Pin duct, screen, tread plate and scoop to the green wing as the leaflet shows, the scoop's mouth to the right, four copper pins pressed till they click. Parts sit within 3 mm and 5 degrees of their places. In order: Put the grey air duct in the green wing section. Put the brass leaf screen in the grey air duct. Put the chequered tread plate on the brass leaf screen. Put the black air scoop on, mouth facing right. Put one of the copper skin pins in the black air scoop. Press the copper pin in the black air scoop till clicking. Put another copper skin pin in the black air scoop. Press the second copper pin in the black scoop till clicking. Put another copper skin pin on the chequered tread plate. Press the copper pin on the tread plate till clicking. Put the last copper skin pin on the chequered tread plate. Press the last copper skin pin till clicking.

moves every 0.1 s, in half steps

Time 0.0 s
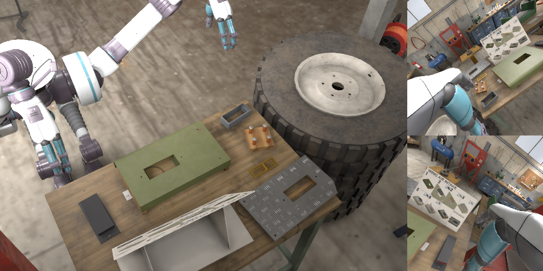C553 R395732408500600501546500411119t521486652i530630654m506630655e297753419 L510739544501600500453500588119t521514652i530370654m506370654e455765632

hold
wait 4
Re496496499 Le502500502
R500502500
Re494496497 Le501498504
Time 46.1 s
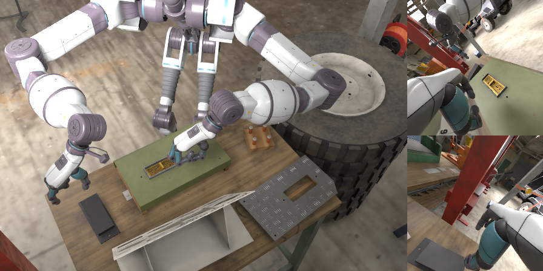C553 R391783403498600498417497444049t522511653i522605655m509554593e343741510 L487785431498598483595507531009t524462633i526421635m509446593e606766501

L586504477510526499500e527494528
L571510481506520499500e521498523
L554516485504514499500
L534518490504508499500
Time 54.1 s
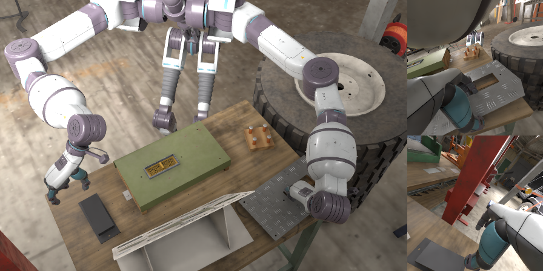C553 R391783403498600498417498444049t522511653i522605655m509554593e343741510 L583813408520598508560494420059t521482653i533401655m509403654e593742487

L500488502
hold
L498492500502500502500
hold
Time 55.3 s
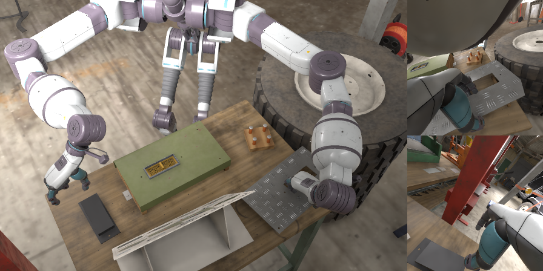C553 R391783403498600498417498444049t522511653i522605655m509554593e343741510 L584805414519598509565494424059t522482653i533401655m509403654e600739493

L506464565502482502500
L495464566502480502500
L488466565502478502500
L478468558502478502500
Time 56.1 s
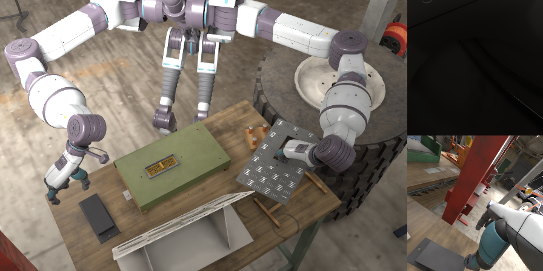C553 R391783403498600498417498444049t522511653i522605655m509554593e343741510 L577792438517598514585492447059t522482653i533401655m509403654e621736517

L461476535502476502500e522498535
L462478531502478502500e518504529
L462478527501478504500t501469494m500514496e516502528
L460478525501478504500
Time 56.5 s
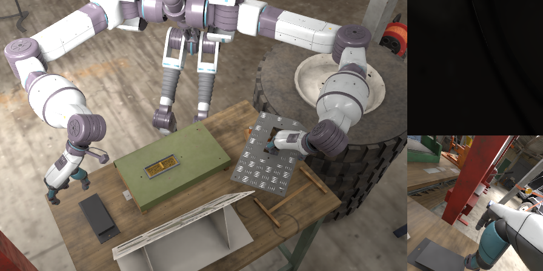C553 R391783403498600498417498444049t522511653i522605655m509554593e343740510 L569788445515597516592492462059t522482653i533401655m509403654e625736523

L460480525502478502500
L463480523502478502500
L463480521500478502500
L461482519500478502500
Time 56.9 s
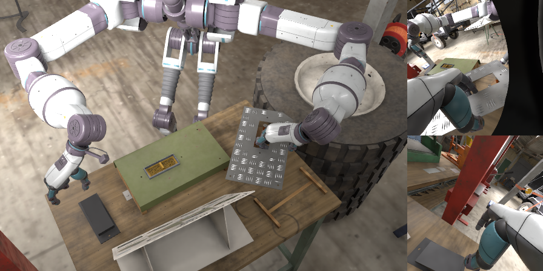C553 R391783403498600498417498444049t522511653i522605655m509554593e343740510 L560784450513597519597491478059t521482653i534401655m509403654e628736528

L463484519500478502500
L463484517502478502500
L465484518502478502500
L465486518500478502500
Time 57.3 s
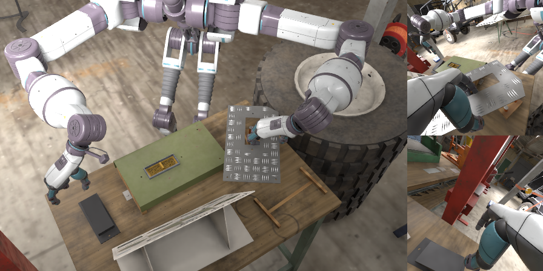C553 R391783403498600498417498444049t522511653i522605655m509554593e343740510 L553781454511597522599491494059t521482653i534401655m509403654e629737531

L468486516499478504500
L468486516499478504500
L468488514500478502500
L470490514500478500500
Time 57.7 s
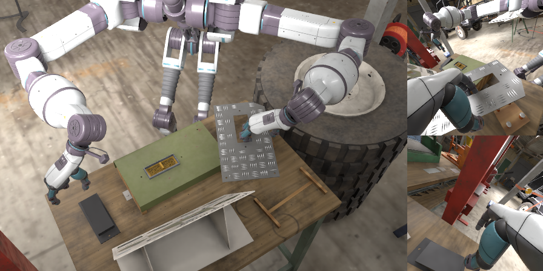C553 R391783403498600498417498444049t522511653i522605655m509554593e343740510 L545779457507597523599491510059t521482653i534401655m509403654e631738534

L470488512500480502500
L470488512500480502500
L472488513500478502500
L472490513498478502500t503469494i498518497m500514496
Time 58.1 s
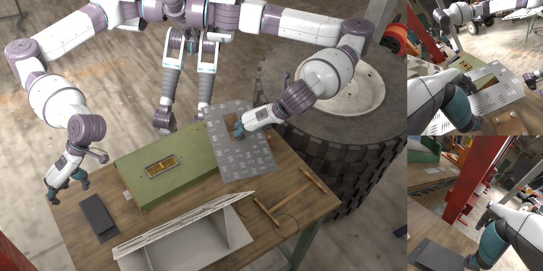C553 R391783403498600498417498444049t522511653i522605655m509554593e343740510 L539777460504597524596490526059t521482653i534401655m509403654e632738536

L472492513498478502500
L474492513500478502500e504496515
L474490511500478502500
L474492511500480500500
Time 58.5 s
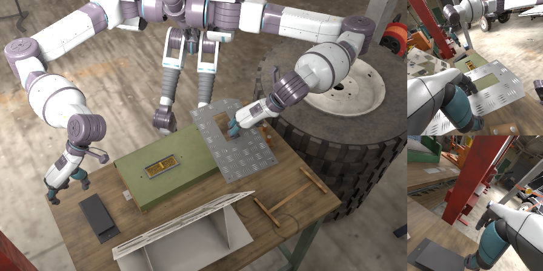C553 R391783403498600498417497444049t522511653i522605655m509554593e343740510 L533776462500597524590489541059t521482653i533401654m509403654e633737539

L474494511500480500500
L475494509500478502500
L477494509498480502500
L485494506498488502500
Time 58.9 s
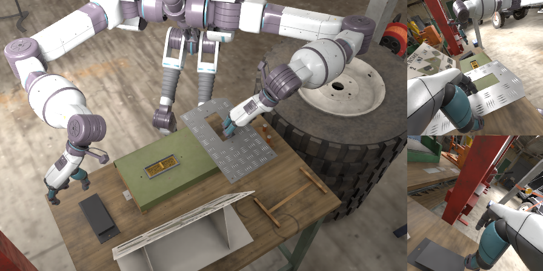C553 R391783403498600498417498444049t522511653i522605655m509554593e343740510 L528775464497597525583488555059t521482653i533401654m509403654e633738539

hold
hold
L502498498498500502500
L500498500498498502500
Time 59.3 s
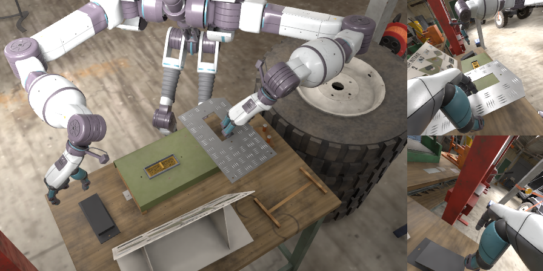C553 R391783403498600498417498444049t522511653i522605655m509554593e343740510 L527775464496597525582489556059t521482653i533401654m509403654e633738540

L489496505498492502500
L481494508498484500500
L477494509498478500500
L477494507500478500500
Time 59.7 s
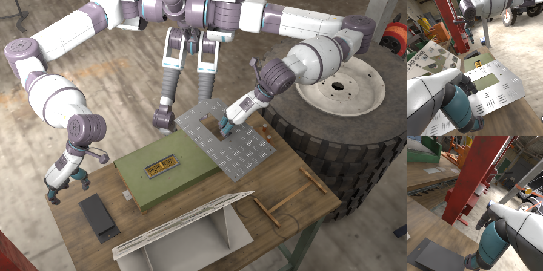C553 R391783403498600498417498444049t522511653i522605655m509554593e343740510 L523774466494597524575489565059t521482653i533401654m509403654e633738540

L477496507500478500500
L477496507498478502500
L477496507498480502500
L479496507500480500500
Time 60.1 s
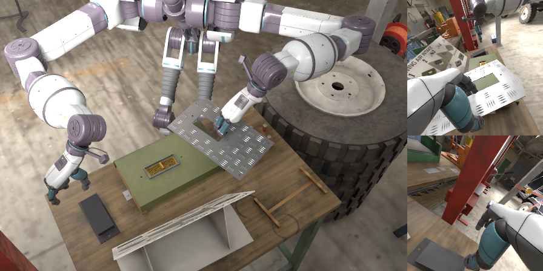C553 R391783403498600498417498444049t522511653i522605655m509554593e343740510 L518774467491597523564488576059t521482653i533401654m509403654e633737539

L477496505500478500500
L477498505498478500500
L477498505498480500500e493488491
L477498503498480502500e491484489
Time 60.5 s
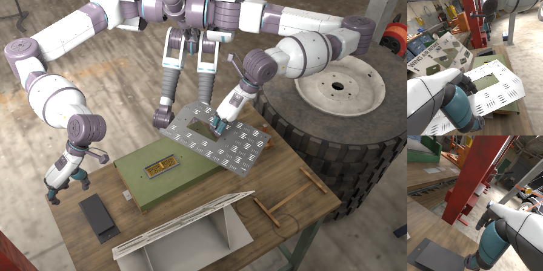C553 R391783403498600498417498444049t522511653i522605655m509554593e343740510 L513774468488597522551487585059t521482653i533401654m509403654e632735536

L477496503498478502500
L477498503500478500500
L477502503500478500500t504469494
L476500501498478500500
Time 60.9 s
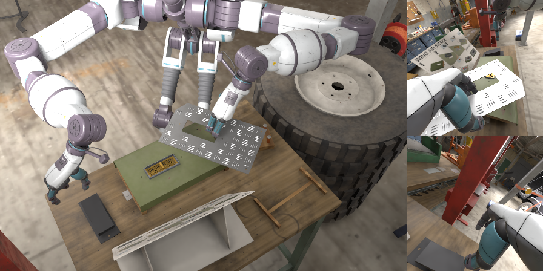C553 R391783403498600498417497444049t522511653i522605655m509554593e343740510 L508774468484596521536486592059t521482653i533401654m509403654e630733533

L474500501498480500500
L474500501500480500500
L474502499500478500500
L474502499498478500500e476474469
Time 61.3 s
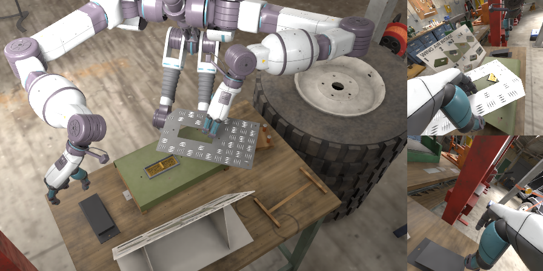C553 R391783403498600498417497444049t522511653i522605655m509554593e343740510 L502775468481596519521485597059t522482653i533401654m509403654e626730526

L472500498498480498500e472474464
L472500496498480498500e472474464
L470502496500478500500
L469500494500478500500
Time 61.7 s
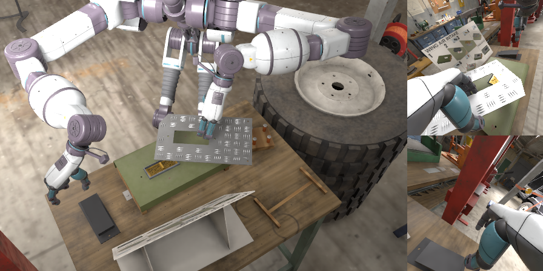C553 R391783403498600498417497444049t522511653i522605655m509554593e343740510 L496776467478596516505485599059t522482653i533401654m509403654e621724519

L467504494498478500500
L465504491498478500500
L463506489498480500500
L463506489500480498500
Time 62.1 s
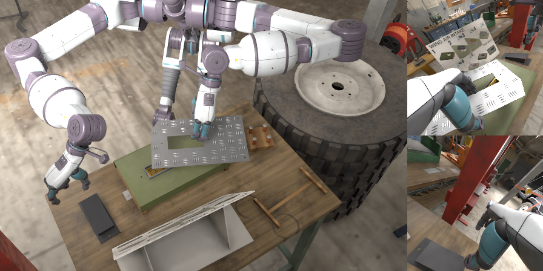C553 R391783403498600498417497444049t522511653i522605655m509554593e343740510 L488777465475596513489484598059t522482653i533401654m509403654e612720509

L459506487500478498500
L457506486498478500500e440472450
L454508484498478500500e438474450
L452510484498480500500e430478449
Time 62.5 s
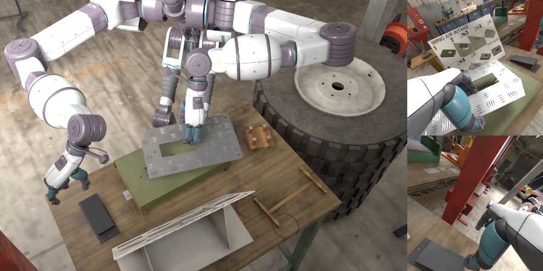C553 R391783403498600498417497444049t522511653i522605655m509554593e343740510 L479779462473596510473483595059t522482653i533401654m509403654e600715498

L450514481500480498500e430480449
L450514479500480500500t502469494i499517498e428484452
L452516482498480500500e431490455
L458516484498482500500e434492461
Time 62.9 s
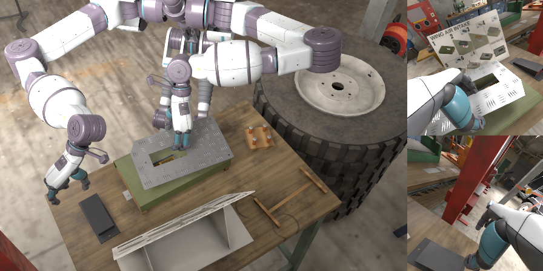C553 R391783403498600498417498444049t522511653i522605655m509554593e343741510 L468783458472596506459482589059t522482653i533401655m509403654e586712488

L465518489498486500500e446496469
L474520495498488500500e455500476
L484520498498490498500
L492520501498494498500
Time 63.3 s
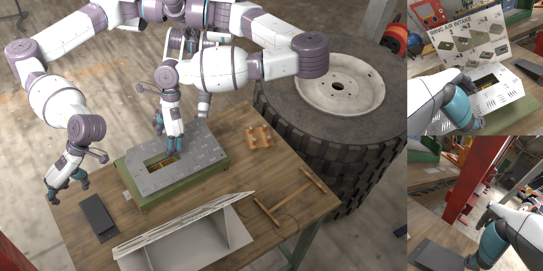C553 R391783403498600498417498444049t522511653i522605655m509554593e343741510 L462788456471596504450482585059t522482653i533401655m509403654e577712482

L498516502
L500512502
L500504502
hold
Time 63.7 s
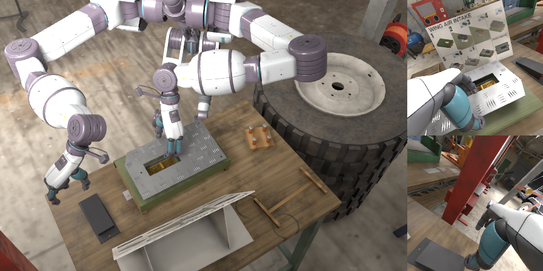C553 R391783403498600498417497444049t522511653i522605655m509554593e343741510 L461791456471596503450482584059t522482653i533401655m509403654e576714481

hold
hold
L498498498498498498500
L499498496
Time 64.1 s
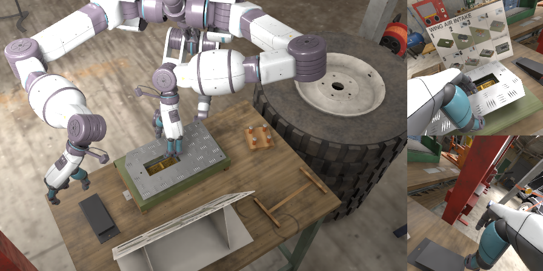C553 R391783403498600498417497444049t522511653i522605655m509554593e343741510 L461791456472596503449482584059t522482653i533401655m509403654e575714481

L498504498499498496500
L500512500
L500514500
L500512500
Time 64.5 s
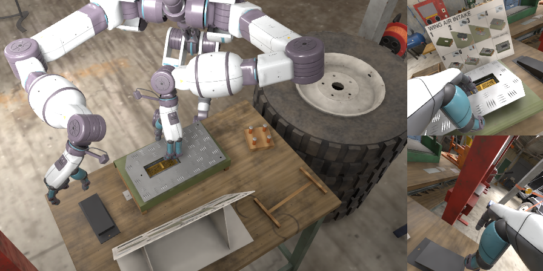C553 R391783403498600498417498444049t522511653i522605655m509554593e343741510 L461794455473596503448483584059t522482653i533401655m509403654e574715480

L500508500
L500504500t501469494
L500500500
hold
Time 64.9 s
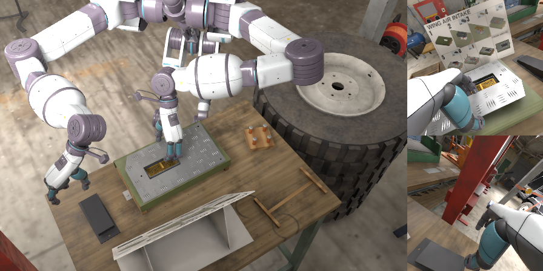C553 R391783403498600498417498444049t522511653i522605655m509554593e343741510 L461795455473596503448483584059t521482653i533401655m510403654e574716480

hold
L500500502500500500500t501476496i499513498m500511497
Lt500492499i500504499m500504499
Lt500501500i500499500m500499500
hold
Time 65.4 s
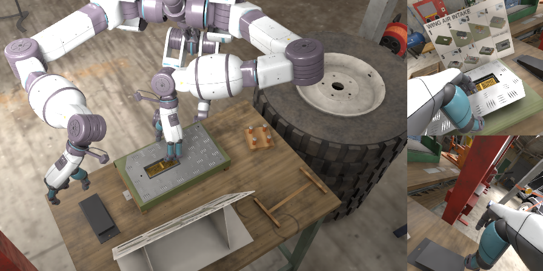C553 R391783403498600498417498444049t522511653i522605655m509554593e343741510 L461796456473596503448483584063t521483653i533400654m510401655e574716479

Lt500501500
Li500499500m500500499
Lt500503500i500497500m500498500
L502500500m500496500
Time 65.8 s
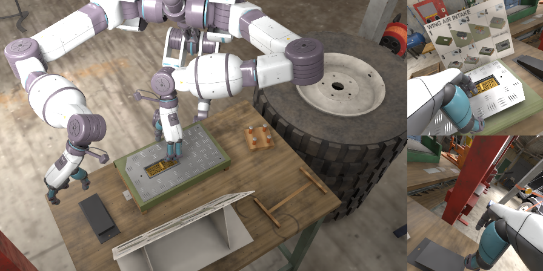C553 R391783403498600498417498444049t522511653i522605655m509554593e343741510 L461795456473596503448483584066t521485653i533398655m510400654e574716479

Li500499500
hold
hold
L496502499507502491500e481486493
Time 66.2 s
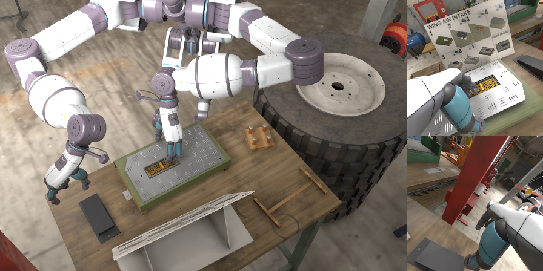C553 R391783403498600498417498444049t522511653i522605655m509554593e343741510 L461795456473596503448483584068t521486653i533397655m510398654e574716480

L494502499513504479500
L490502499514504474500
L492504499513504475500
L494498503510502485500
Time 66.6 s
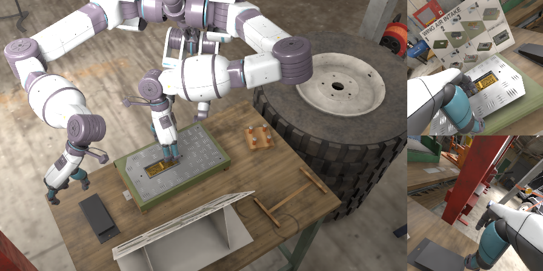C553 R391783403498600498417498444049t522511653i522605655m509554593e343740510 L460796456490599514448483584069t521486653i533397655m510397654e564712476

L495494507m500501500
L497492508
L497494508i500501500
L495494507
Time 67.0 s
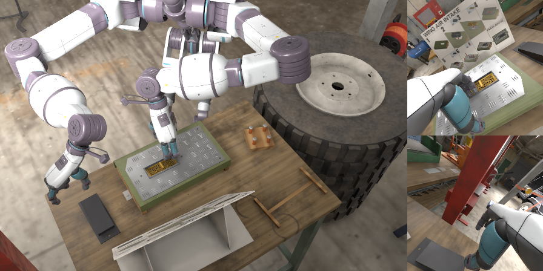C553 R391783403498600498417497444049t522511653i522605655m509554593e343740510 L459795458491599514448483583069t521487653i533397655m510397654e562711476

L493496507
hold
Lm499504500
hold
Lm500506499
R500498500 L500498502m500506499
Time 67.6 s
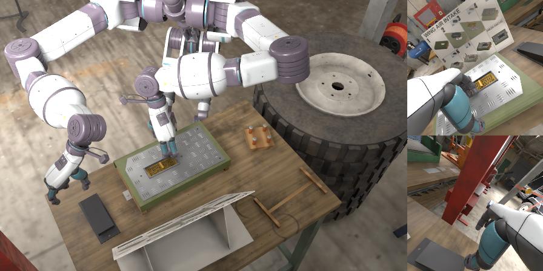C553 R391783403498600498417498444049t522511653i522605655m509554593e343740510 L459794458491599514448483583070t521487653i533398655m509395655e561711476

R506494499 L500496502m500507499
R514490498 L500492502
R529496496 L500486502m500508499e499484506
R541506493 L502476500t500501500m500502500e501480508
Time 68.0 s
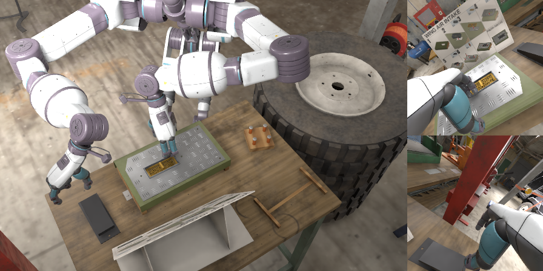C553 R394782402498600498417498444049t522511653i522605655m509554593e345740509 L459793458491599514448483583067t521487653i533398655m509401654e561709476

R548528490 L511464495m500497500
R546548490e527518481 L528452487t501500500
R539564493e522526485 L551448480m500497500
R527564495e513530492 L570446473
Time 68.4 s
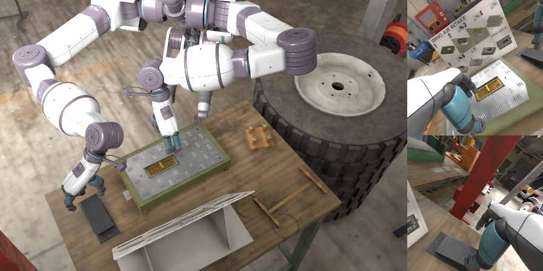C553 R403791400498600498417498444049t522511653i522605655m509554593e351744504 L465783456491599514448483583068t521487653i533398655m509399654e568705480

R516558498e506528497 L585452467
R508548499 L593460464
R502530498 L598466462
R500520500 L600472462e582512553
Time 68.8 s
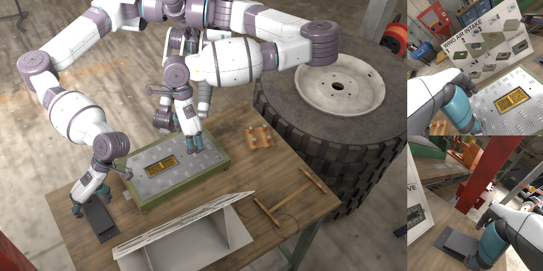C553 R406801400498600498417497444049t522511653i522605655m509554593e353749504 L484774448491598515448483583068t522487653i533398655m509398654e587707490

R500510502 L600474460e576512554
L600476460e572522552
L600482460498500500500e570524553
L600484460e562522552
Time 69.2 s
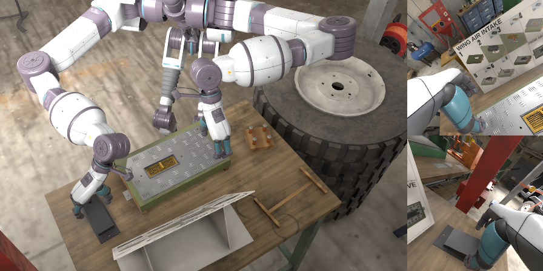C553 R406802400498600498417497444049t522511653i522605655m509554593e352750504 L506769440490598515448483583068t522487653i533398655m509398654e602711502

L602486459e556526550
L602490461
L602492461e547544540
L602494459e543548538
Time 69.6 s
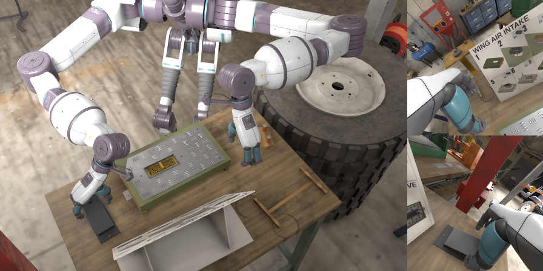C553 R406802400498600498417497444049t522511653i522605655m509554593e352750504 L528766431491599514448483583068t522487653i533398655m509398654e614718512

L602498459e538538537
L602500459e533526539
L598502462e528518536
L591506465e522520529
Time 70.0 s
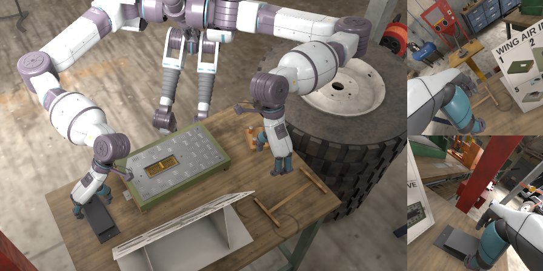C553 R406803400498600498417497444049t522511653i522605655m509554593e352750504 L550766423491598515448482583068t522487653i533398655m509398654e621724520

L577508470e517516522
L560512475
L538510485
L523508491
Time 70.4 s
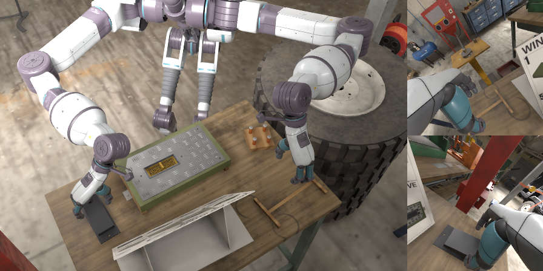C553 R406802400498600498417497444049t522511653i522605655m509554593e353750504 L564769418491598515448482583068t522487653i533398655m509398654e624727523

L511504495
hold
hold
R500520502
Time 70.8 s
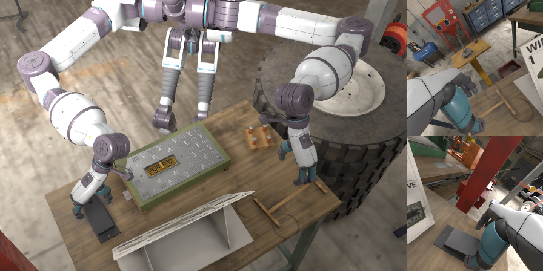C553 R406802400498600498417497444049t522511653i522605655m509554593e353750504 L565769417491599514447483583068t522487653i533398655m509398654e624728524

R500538502
R498548502
R498542500e498518504
R500532500e498510504
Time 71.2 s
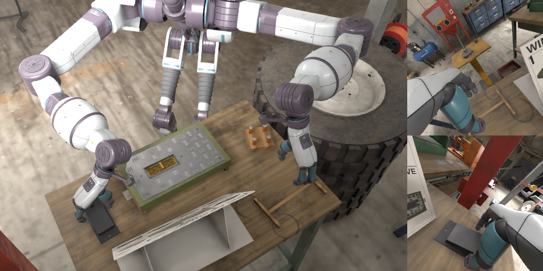C553 R405811400498600498417498444049t522511653i522605655m509554593e352754504 L565769417491599514447483583068t522487653i533398655m509398654e624728524

R500514500e500502500
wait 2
R500500500
hold
Rt500502500i500499500
